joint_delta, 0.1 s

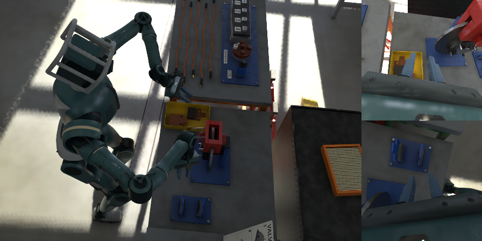R joints 98 46 -103 104 -97 100 128, 451 -278 207, -3 -36 -93, -94 -29 15, 30. L joints 89 52 -101 131 -148 63 78, 486 126 240, 75 -23 -62, -30 -95 0, 28. Torso joints 404. Base. Camera 346 -984 1742, 5 54 -84, 100 -2 5

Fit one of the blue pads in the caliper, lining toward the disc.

R534484414484472510577500 L502500501501502501499500 T499 B500500500
